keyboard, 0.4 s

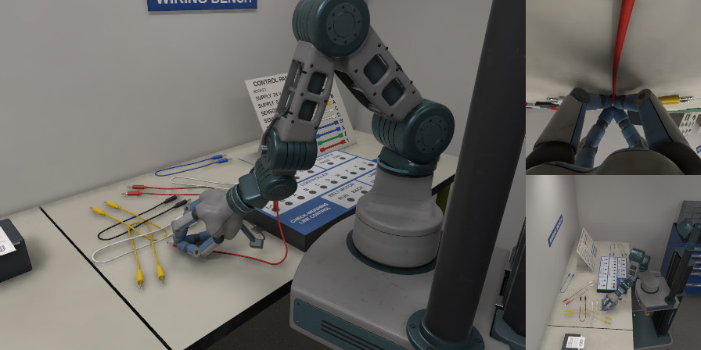R -172 474 728, -75 64 17, -59 -54 -59, 4, tips 0 -15 154, 12 0 155, 0 8 152, -8 0 152. Base. Camera 1317, 0 41 91, 100 0 0

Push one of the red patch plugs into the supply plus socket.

> r20 x4 thumb 0 -5 6 index 9 0 10 middle 0 8 9 ring -8 0 9
